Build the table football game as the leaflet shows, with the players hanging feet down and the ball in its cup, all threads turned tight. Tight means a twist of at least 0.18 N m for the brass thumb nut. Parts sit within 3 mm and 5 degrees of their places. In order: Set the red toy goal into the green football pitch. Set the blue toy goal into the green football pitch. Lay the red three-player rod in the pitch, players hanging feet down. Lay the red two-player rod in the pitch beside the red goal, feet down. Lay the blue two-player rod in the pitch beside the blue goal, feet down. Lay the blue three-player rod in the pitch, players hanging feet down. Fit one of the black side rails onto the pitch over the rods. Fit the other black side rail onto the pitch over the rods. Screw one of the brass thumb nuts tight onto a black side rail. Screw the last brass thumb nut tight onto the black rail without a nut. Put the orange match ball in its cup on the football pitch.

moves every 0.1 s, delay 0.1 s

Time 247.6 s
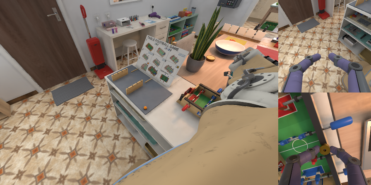C549 R640642369500600500593500536019t500482645i500518647e595560330 L362613241493564576600500509017t500517646i500483646e395579144 E460548

R499498499500493500500t500503499i500496499
R499498499500475500500t500499500i500501500
R500498499500456501500t500497500i500503500
R500498499500446501500t500495500i500504500
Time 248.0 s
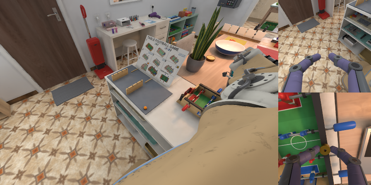C549 R640642369500600500582500558022t500481645i500520647e595559330 L362613241493564576600500509017t500517646i500483646e395579144 E460548

R500498498500445500500
R500498498500444500500i500503500
R500498498500446500500
R501498499501445500500t500499501
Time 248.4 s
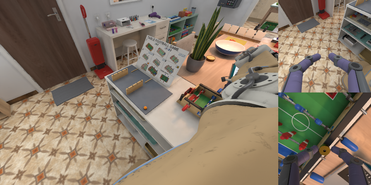C549 R640642369500600500515500599030t500477645i500523647e598555329 L362613241493564576600500509017t500517646i500483646e395579144 E460548

R500498499501445500500
R500498499500446500500
R500498499500445500500
R500498499500445500500
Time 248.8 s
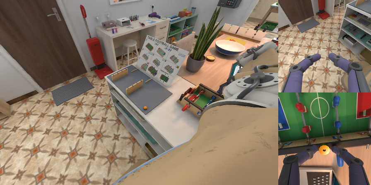C549 R640642369500600500440500580032t500476646i500524647e599553328 L362613241493564576600500509017t500517646i500483646e395579144 E460548

R500498498500445500500
R499498499500445500500
R500498499500446500500
R500498499500445500500
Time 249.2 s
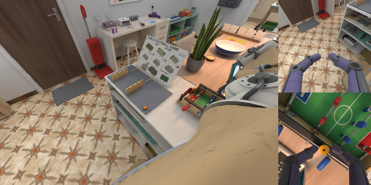C549 R640642369500600500401500511032t500476646i500524647e600552328 L362613241493564576600500509017t500517646i500483646e395579144 E460548

R500499499500445500500
R500499499501445500500
R500498498500445500500e498503502
R500498499500446500500
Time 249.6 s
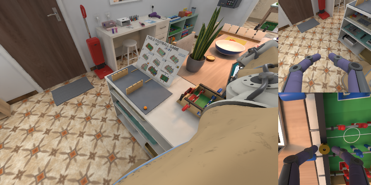C549 R640642369500600500423500436032t500476646i500524647e600551328 L362613241493564576600500509017t500517646i500483646e395579144 E460548

R500499499500446500500
R499498499500445500500
R500498499501444500500
R500498499501444500500e500501500
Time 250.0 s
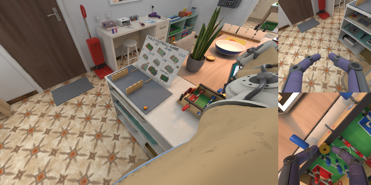C549 R640642369500600500491500400032t500476646i500524647e599552328 L362613241493564576600500509017t500517646i500483646e395579144 E460548

R500498498500444500500
R500499498500446500500
R500498499500449500500t500506500i500494500
R500498499500466500500
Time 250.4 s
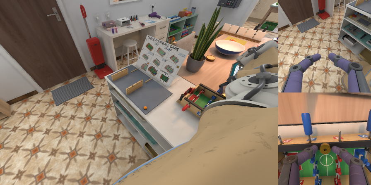C549 R640642369500600500566500425032t500476646i500524647e600552328 L362613241493564576600500509017t500517646i500483646e395579144 E460548

R500498499500484500500t500506500i500494500
R500499499500494500500t500506500i500499500
R500498499500497500500t500504498i500493497
R500498498500497500500t500508496i500487495
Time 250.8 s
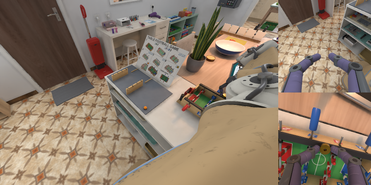C549 R640642369500600500582500442023t500482647i500521648e600552328 L362613241493564576600500509017t500517646i500483646e395579144 E460548

R500499498500501500500t500511495i500481493
R500498499500521500500
R500498499500543500500i500483494
R500498499501554500500
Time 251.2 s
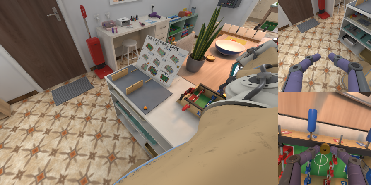C549 R640642369500600499570500428020t500482646i500519646e599552328 L362612241493564576600500509017t500517646i500483646e395579144 E460548

R499498498500556500500i500484494
R499498498500556500500e495509502
R500498499500557500500
R499498499500556500500
